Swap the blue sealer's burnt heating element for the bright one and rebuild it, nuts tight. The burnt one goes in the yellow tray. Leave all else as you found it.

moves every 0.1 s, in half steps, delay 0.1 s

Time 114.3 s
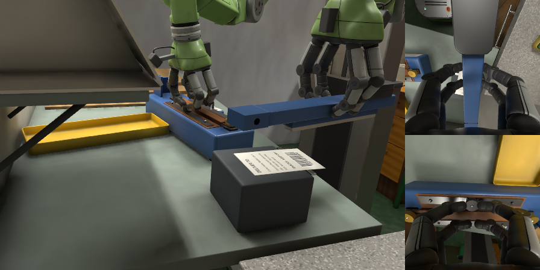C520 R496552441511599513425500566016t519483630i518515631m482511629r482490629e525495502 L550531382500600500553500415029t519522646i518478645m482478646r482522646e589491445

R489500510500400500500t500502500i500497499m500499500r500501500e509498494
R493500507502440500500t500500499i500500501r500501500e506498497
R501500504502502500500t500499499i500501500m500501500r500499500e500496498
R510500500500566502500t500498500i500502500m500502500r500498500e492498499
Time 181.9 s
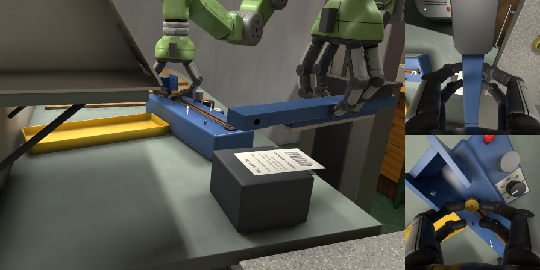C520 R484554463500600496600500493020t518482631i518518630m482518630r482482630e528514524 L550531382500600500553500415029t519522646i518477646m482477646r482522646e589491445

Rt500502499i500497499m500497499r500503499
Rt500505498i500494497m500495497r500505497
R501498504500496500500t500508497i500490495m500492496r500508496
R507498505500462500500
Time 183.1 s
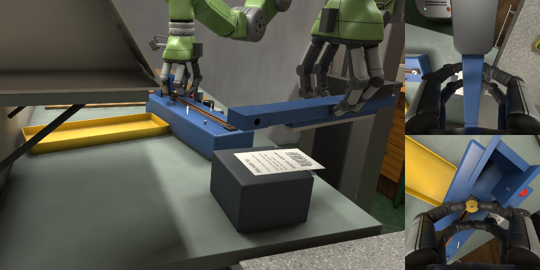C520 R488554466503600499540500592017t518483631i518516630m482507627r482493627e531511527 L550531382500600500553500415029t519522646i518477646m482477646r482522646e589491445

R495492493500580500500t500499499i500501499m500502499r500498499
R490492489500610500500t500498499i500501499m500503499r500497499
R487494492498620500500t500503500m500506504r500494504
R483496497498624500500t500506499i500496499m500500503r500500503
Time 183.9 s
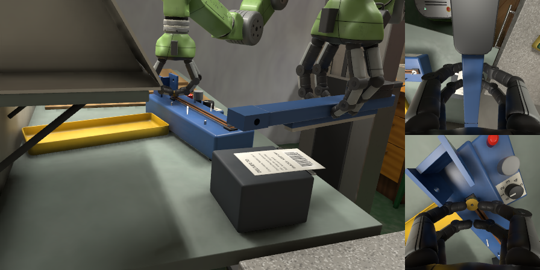C520 R484552463500600497600500503017t518484630i518516630m482507628r482493628e528513524 L550531382500600500553500415029t519522646i518477646m482477646r482522646e589491445

R520500513500376500500t500503498i500495498m500500501r500500501
R517502516500374500500t500501500i500498500m500499500r500501500
R513502518500380498500t500499500i500501500m500500499r500500499
R506500509500454498500i500502500m500501499r500499499
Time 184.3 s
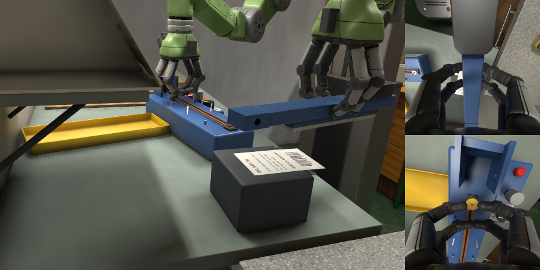C520 R487552465502600498566500575016t518484630i518516630m482507628r482493628e530511526 L550531382500600500553500415029t519522646i518477646m482477646r482522646e589491445

R498502498500548500500t500498500i500503500m500502499r500498499
R490502491500608500500t500497500i500503500m500503500r500497500
R487500492498622500500t500501500i500499500m500499500r500501500
R485498496498624500500t500503500i500496500
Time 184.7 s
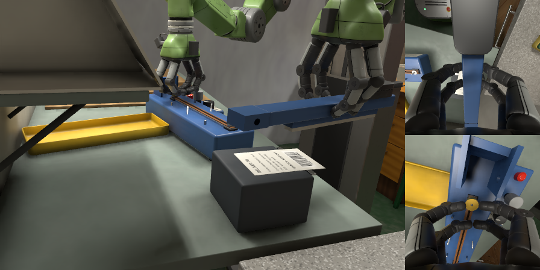C520 R487553464502600498576500565021t518482630i518519630m482509627r482492627e530512525 L550531382500600500553500415029t519522646i518477646m482477646r482522646e589491445

R484496499500620500500i500495500
R494496503500544500500t500504499i500499500m500502502r500498502
R509498507500450500500t500506498i500497498m500499500r500501500
R518500509500392500500m500498500
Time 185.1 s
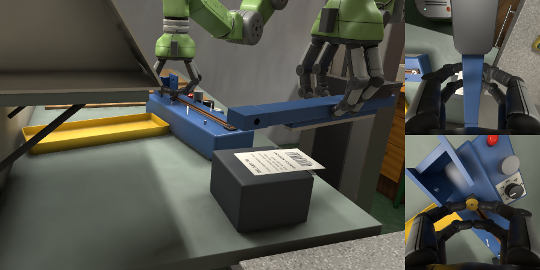C520 R484552463500600497600500503017t518483631i518517630m482508628r482492628e528513524 L550531382500600500553500415029t519522646i518477646m482477646r482522646e589491445

R520498511500376500500t500503499i500497499m500499500
R517500516500374500500t500501499i500499500r500499500
R515500516500382500500t500499500i500500501m500502501
R508500509500456500500t500498500i500502500m500502500r500498500
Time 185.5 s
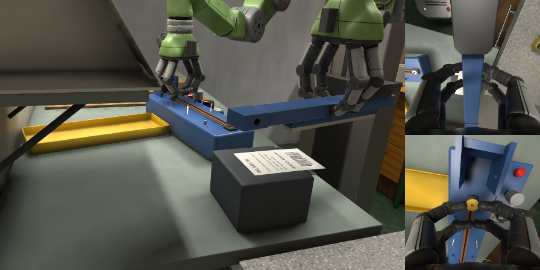C520 R487552465503600498557500582017t519484631i518517630m482507629r482492628e530510526 L550531382500600500553500415029t519522646i518477646m482477646r482522646e589491445

R497500496498550498500t500498500m500503500r500497500
R489500492498608498500t500497500i500503500m500504500r500496500
R485498492500624500500t500503500i500499501m500505502r500495502
R483498495500624500500i500499500m500501501r500499501
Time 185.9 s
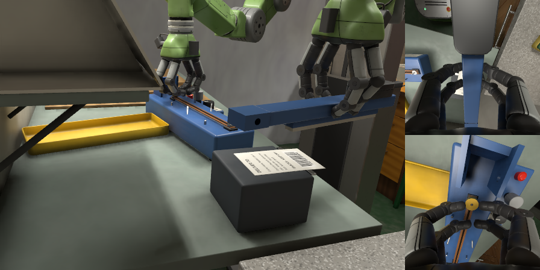C520 R487552464503600497575500566021t519481631i518518630m482510629r482490628e530512526 L550531382500600500553500415029t519522646i518477646m482477646r482522646e589491445

R486498498500618500500t500506498i500496499m500496499r500504500
R496498503500544500500t500507497i500493497m500491497r500508497
R509498507500450500500t500508496i500491496m500490496r500509496
R518498509500392500500i500493497m500494497r500506497
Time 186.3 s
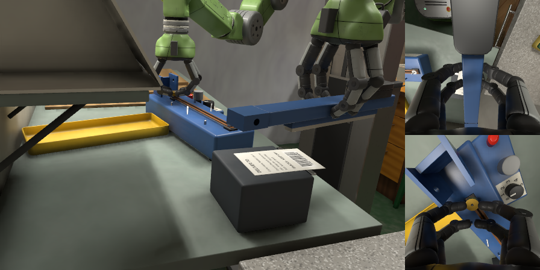C520 R484552463501600497600500503017t519484631i518517630m482509629r482491629e528513524 L550531382500600500553500415029t519522646i518477646m482477646r482522646e589491445

R520498513498376500500t500505498i500494498m500497499r500503499
R517500516498374500500t500502499i500498499m500499500r500501500
R513500518500382500500t500499500i500501500m500501500r500499500
R506500509500456500500t500498500m500502500r500498500
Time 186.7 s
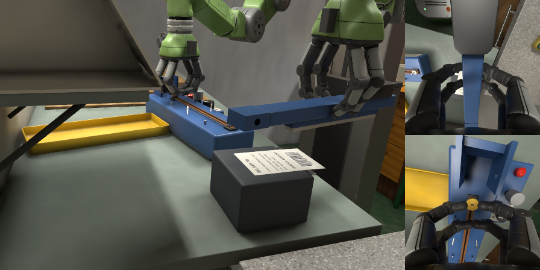C520 R487552465503600498566500575016t519485631i518516630m482506628r482493628e530511526 L550531382500600500553500415029t519522646i518477646m482477646r482522646e589491445

R498500498500550500500t500498500i500502500m500503500r500498500
R490500491500608500500t500498500i500503500m500503500r500497500
R486498490500624500500t500502500i500499500m500499500r500501500
R483498495498626500500t500504499i500496500
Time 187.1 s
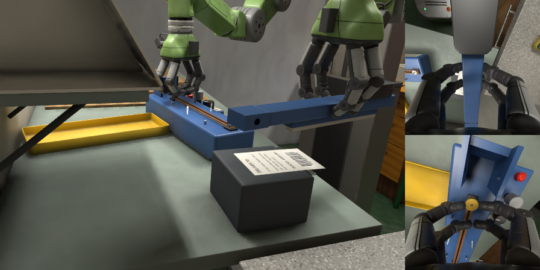C520 R487552464502600498575500566021t519481631i518518629m482509628r482491628e530512526 L550531382500600500553500415029t519522646i518477646m482477646r482522646e589491445

R484496501498620500500i500495500
R495498505500544500500t500503499i500495500
R509498507500450500500t500503499
R518498509500392500500i500495499
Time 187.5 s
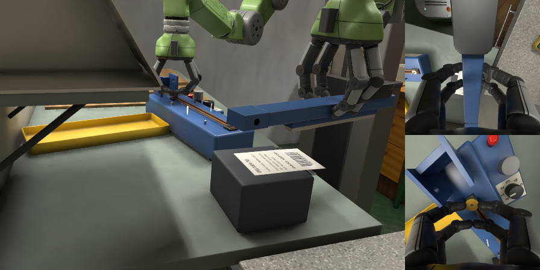C520 R484552463500600497600500503017t519483631i518516630m482507628r482492628e528513524 L550531382500600500553500415029t519522646i518477646m482477646r482522646e589491445

R518500511500376500500t500502499m500501500r500499500
R516500514500374500500t500498499i500500499m500504500r500496500
R513500516500382500500i500500498 Lt499467483i501545473m501546472r501454471
R505500507498456500500t500497499
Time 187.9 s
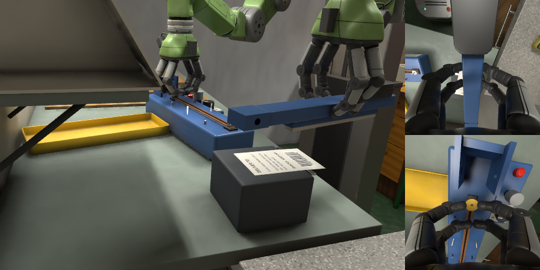C520 R487552465502600498566500575017t519483631i518516630m482508628r482491628e530511526 L550531382500600500553500415029t519522646i518477646m482477646r482522646e589491445

R495498497498550500500t500498499i500500499
R488498490500608500500
R484498490500624500500t500505500i500500501m500503502r500498502
R485498494500626500500t500504500m500502502
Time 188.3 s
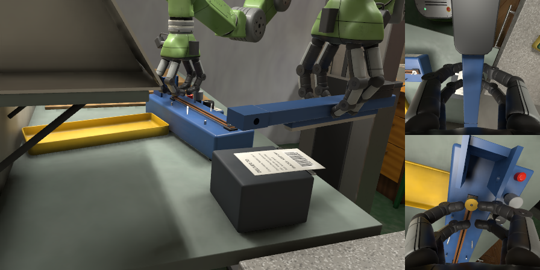C520 R487552464502600498575500566021t519480630i518516629m482511628r482488628e530512526 L550531382500600500553500415029t518522646i518477646m482477646r482522646e589491445

R486498498498618500500t500505499i500497500m500498500r500502500
R494500503498544500500t500504499i500495499m500496499r500504499
R509500507500450500500t500504499m500495498
R518500509500392500500t500504499i500495498r500503499
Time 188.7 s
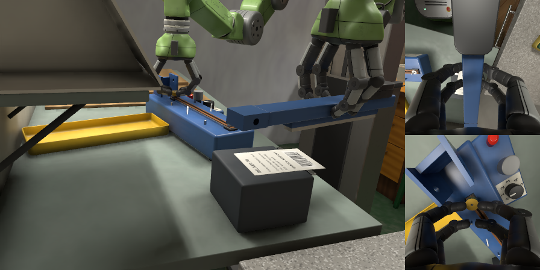C520 R484552463500600496600500503017t519484630i518516630m482511629r482489629e528513524 L550531382500600500553500415029t518522646i518477646m482477646r482522646e589491445

R518500513500376500500t500503499
R517500516500376500500t500501499i500498499m500501500r500499500
R513500518500382498500t500500499i500501500m500502501
R508500513500420498500t500499500m500503501r500497501
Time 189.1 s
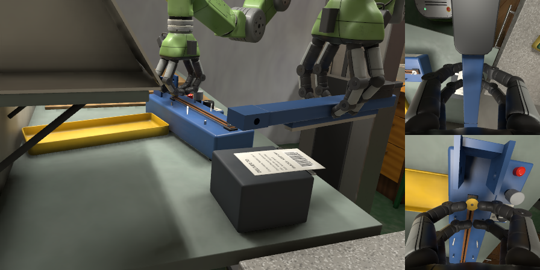C520 R488552465502600498559500581017t519484630i518516630m482508628r482491628e530510526 L550531382500600500553500415029t518522646i518477646m482477646r482522646e589491445

R503500508500464500500t500498500i500503500m500503500r500497500
Rt500497500i500503500m500504500r500496500
Rt500497500
R500498502500504500500i500501500
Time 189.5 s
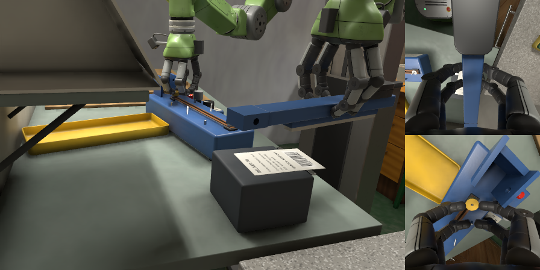C520 R488552466503600499536500593021t519482630i518518630m482511629r482488629e531510527 L550531382500600500553500415029t518522646i518477646m482477646r482522646e589491445

R498498498500538500500t500501500i500499500m500505501r500496501
R495498495500582500500t500501501i500499501r500496502
R490498491498610500500m500505502r500496502
R487498492498620500500t500503501m500500501r500500501
